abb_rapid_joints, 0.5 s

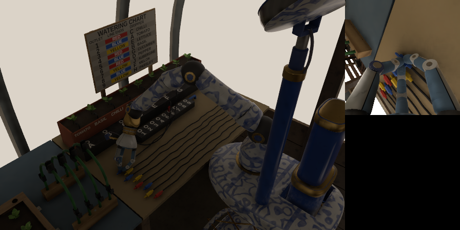R joints -16 52 14 86 39 48 82, 488 370 24, -23 59 -78, -1 -80 -60, 2, tips 0 -5 145, 11 4 147, -11 3 147. Torso joints 489. Base. Camera -322 887 1037, 55 -57 -62, -73 -68 -1
MoveAbsJ [-15.7,52.2,13.6,85.5,39.3,48.4,82.1], vmax, fine, tool0;
g_MoveTo 2.4;
Set_thumb [0.0,-4.9,144.9];
Set_index [10.8,3.6,146.5];
Set_middle [-10.8,3.4,146.6];
Set_torso [488.9];
Set_base [0.0,0.0,0.0];

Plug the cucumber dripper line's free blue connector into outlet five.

MoveAbsJ [-19.1,38.5,8.2,92.3,30.3,47.0,82.9], vmax, fine, tool0;
g_MoveTo 0.5;
Set_thumb [0.0,4.5,139.6];
Set_index [-7.1,-4.6,135.4];
Set_middle [7.3,-4.6,135.6];
Set_base [0.2,0.1,0.0];
